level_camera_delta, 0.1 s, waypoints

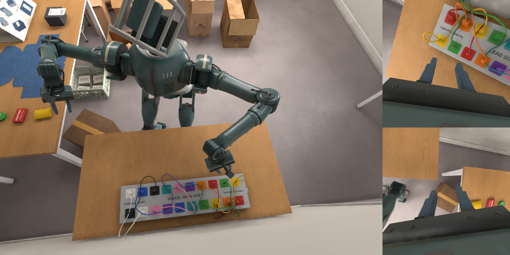R -564 784 425, -19 92 -33, -87 -31 -38, 42. L 185 842 171, 37 91 -17, -90 30 -32, 42. Base. Camera 1045, 4 91 41, 100 -4 0

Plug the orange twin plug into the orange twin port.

R500501500500500500500 L509487530505526503500 B500500500
